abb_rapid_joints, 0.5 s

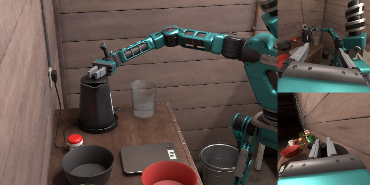R joints 102 88 -121 61 31 49 -116, 514 -626 247, 96 27 8, 27 -96 0, 23. L joints 86 41 -21 104 -44 83 -12, 301 110 525, -16 -95 -28, -99 17 -2, 94. Torso joints 206. Camera 1648 487 975, -70 -54 -46, -61 80 -1
T_ROB_R: MoveAbsJ [102.4,88.4,-121.3,60.8,30.8,49.0,-115.6], vmax, fine, tool0;
T_ROB_R: g_MoveTo 22.7;
T_ROB_L: MoveAbsJ [86.1,40.6,-21.3,103.6,-44.3,82.9,-11.8], vmax, fine, tool0;
T_ROB_L: g_MoveTo 94.0;
Set_torso [206.2];

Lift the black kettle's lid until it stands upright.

T_ROB_R: MoveAbsJ [96.3,84.7,-123.4,57.4,46.5,57.6,-125.5], vmax, fine, tool0;
T_ROB_R: g_MoveTo 0.0;
T_ROB_L: MoveAbsJ [86.5,40.1,-21.8,103.1,-44.7,82.9,-11.8], vmax, fine, tool0;
